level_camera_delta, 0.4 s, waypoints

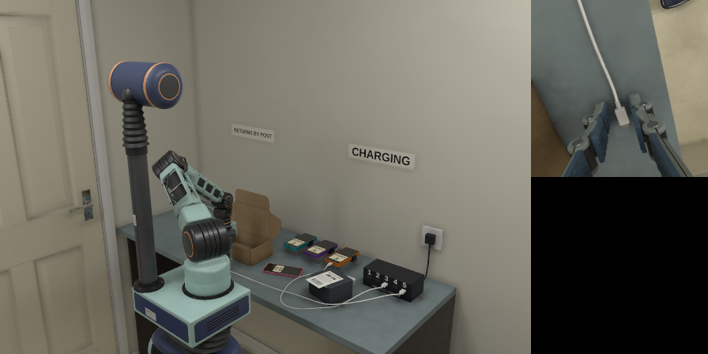R -177 916 1798, 1 100 -2, -69 -1 -72, 26. Base. Camera 938, 0 29 96, 100 1 0

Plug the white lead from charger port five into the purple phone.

R500501500500500500474 B500500500
